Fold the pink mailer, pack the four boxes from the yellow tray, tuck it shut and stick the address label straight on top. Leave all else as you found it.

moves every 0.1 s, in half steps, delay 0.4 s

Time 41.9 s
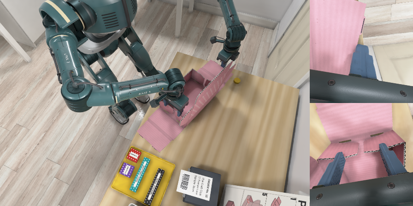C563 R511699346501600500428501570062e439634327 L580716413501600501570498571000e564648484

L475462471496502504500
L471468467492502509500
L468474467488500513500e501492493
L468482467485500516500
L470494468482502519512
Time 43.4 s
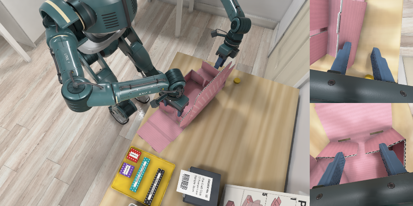C563 R511699345501600500429501570062e439634327 L569704401476594476566534567040e564648487

L464494463477492500500
L461498460479492499500e497508506
L460498458479490499500e497508506
L461496460480490500494e499506501
L464496465483492500500
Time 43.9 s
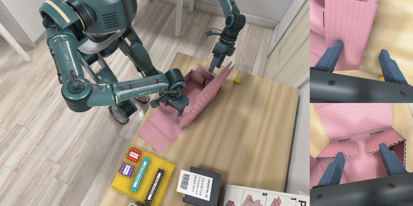C563 R511699345501600500429501570062e439634327 L562699395476587457561548562066e563649492

L468500470484492499489
L478504476489494497500
L487506485494494497500
hold
hold
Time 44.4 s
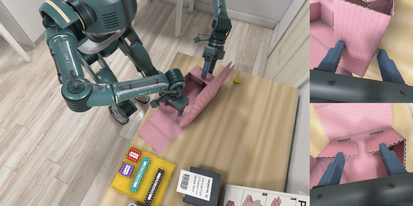C563 R511699345501600500429501570062e439634327 L552697384481577440557559558056e563651493

hold
L497514497519500477497
L496524496537498455495
L500524494534496453500
L504524499525496460495
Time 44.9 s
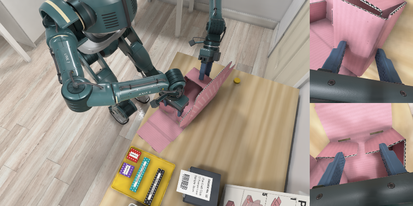C563 R511699345501600500429501570062e439634327 L549698382485575436556561557053e562653492

L506526500519496466500
L504526501515498467493
L506532506512498470500
L507532504509498473494
L507526504508500480500
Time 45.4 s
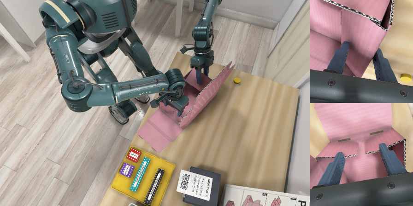C563 R511699345501600500429501570062e439634327 L549702381514588455568524569043e563650479

L507520504507500490478e498498487
L509516508506500497500
L510512510
L509508508503500500500
L510508507
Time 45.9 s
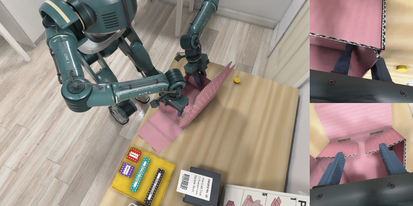C563 R511699345501600500429501570062e439634327 L549708382535586463570502571026e562652470

L509516508
L509526508503500500497
L509538508
L509546508
L507552507
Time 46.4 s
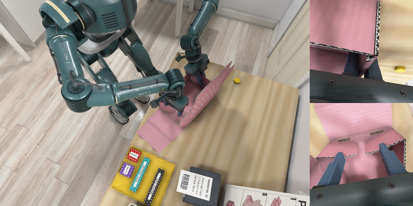C563 R511699345501600500429501570062e439634327 L550710383536586463570501571010e562652470

L507548507
L507544507
L507542507504502504500
hold
hold
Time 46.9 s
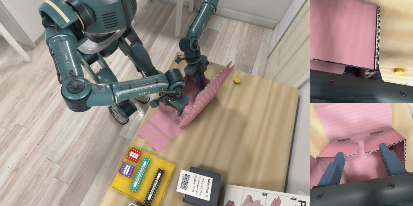C563 R511699346501600500429501570062e439634327 L551712383537585464570500572009e561653470

hold
hold
hold
hold
hold
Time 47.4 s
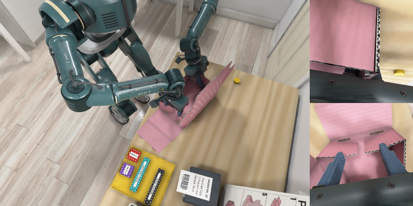C563 R511699346501600500429501570062e439634327 L551713383537586464570500572009e561654470

hold
R496516493 L507526507
R491510489 L507518507
R490494487 L507516507
R493478490
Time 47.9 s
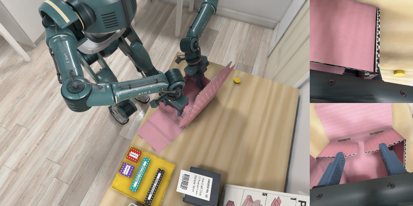C563 R511699346501600500429501570062e439634327 L551713383536586465570500572009e561654470

R491464489500504500500
R480466481500512500460 L507514504
R461482465500540500460e457484487
R447496452499568501460e440488484
R441508446499580501460e439496486
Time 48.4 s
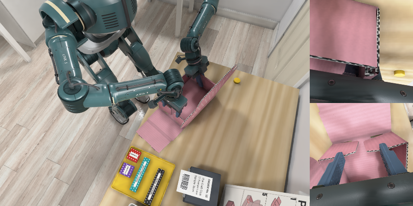C563 R509696344501600500429500570062e437633326 L551713383536586464570500571009e562654470

R444516446500582500460e442504488
R448526447500582500500e445508491
R451536447500582500500e450514494
R455542446500584500500e459514497
R461546446500582500500e465520496
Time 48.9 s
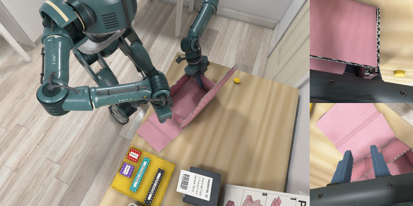C563 R497693333500600499473501596027e425630323 L551713383535586464570500571009e562654471

R465552453500580500500e473522499
R471560461499574501500
R481560473499546501500
R491554486
R497540494
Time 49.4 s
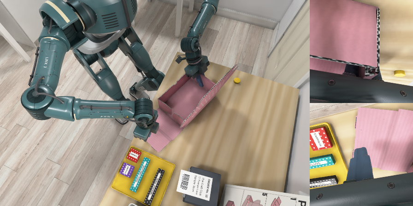C563 R484704319500600499548501588000e412633321 L551713383535586464570500571009e562654471

R500526500
R501512501
hold
hold
R506506508
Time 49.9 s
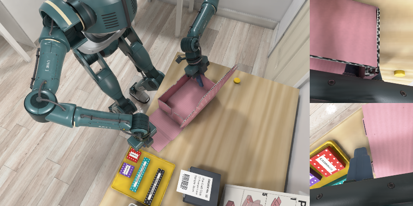C563 R480717314499600499570502571000e410639322 L551713383535586464570500571009e562654471

R512504514500500500500
R512502514
R507500510
R504488504
R506472506
R510460510
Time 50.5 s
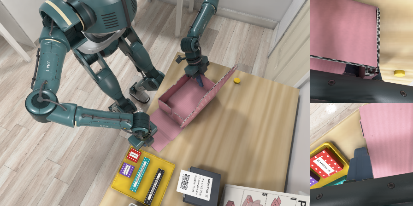C563 R481717315499600498571502571000e411639322 L551713383536586464570500571009e562654471

R516458515
R522460521503498497500e510478498
R527460526506498494500 Le500500500
R530466532510500493500 L501514501
R532474533514500488500
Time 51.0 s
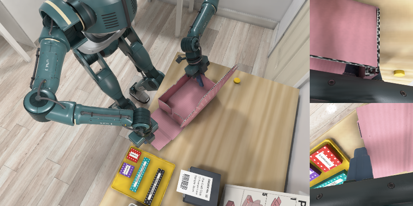C563 R482711316498600498571503571000e411638321 L551713384535587465570500571009e562654471

R533486535515498484500
R530496532517498483512
R520508519518498484500
R510518510519500483524
R507524504517500483500
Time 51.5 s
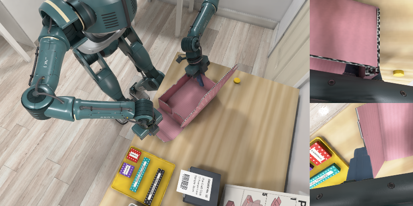C563 R488701322505600505571493570000e412633321 L551713384535587465570500571009e562653471

R506522503515500484518
R506506506512500487500
R510488510510500490517
R517478517507502487500
R522478521504504482519
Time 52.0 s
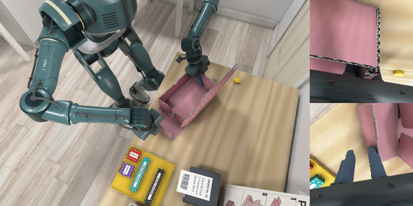C563 R492705326520596520567472568028e409638321 L551713384535587465570500571009e562653471

R527480526502506477500
R532486530504508476507
R537494536501508476500
R542496540498508479500
R540496542500508480500
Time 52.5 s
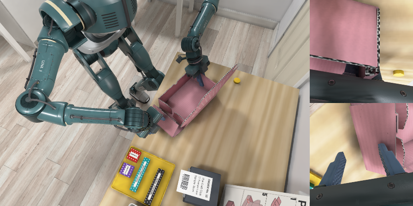C563 R496701330534590526564458564063e404640322 L551713384535587465570500571009e562653471

R538496539500508480495
R536498535498508482500e507500498
R532500530500508486489e510502498
R523500522498506490500e511504500
R514504514497506494500
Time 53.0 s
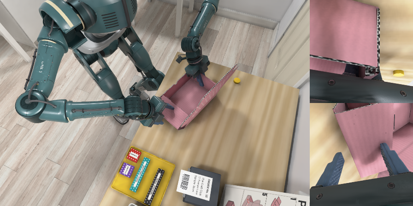C563 R506698340554581522559445559065e403642322 L551713384536587465570500571009e562653471

R507504507497504497500
hold
R501504501
hold
R501506501497498503497
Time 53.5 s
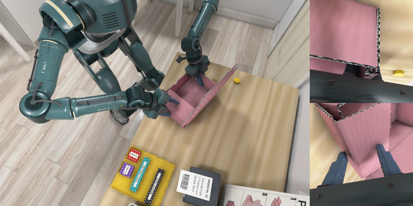C563 R512698346564575516556440557052e405643322 L551713384536587465570500571009e562653471

R503514503479500519500
R504522504458502535500
R506522503454504533500
R504522499461506523494
R500524497466504518500
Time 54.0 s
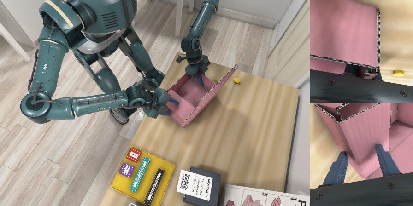C563 R512699347562577514557443558049e406643322 L551713384536587465570500571009e562653471

R500526497468504516490e555492509
R499530496469502512492
R499528496473500508493
R496526496482500507494
R496522493490502507475 L501514501500500500517
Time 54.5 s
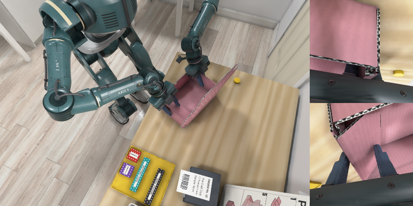C563 R513704347543588481569482570039e423640323 L551713384536587465570500571009e562653471

R494518492
R493512490 L501510501
R493510493 L501486499
R496510496 L501458499500500500500
R496518496501500501497 L503424500501500501500
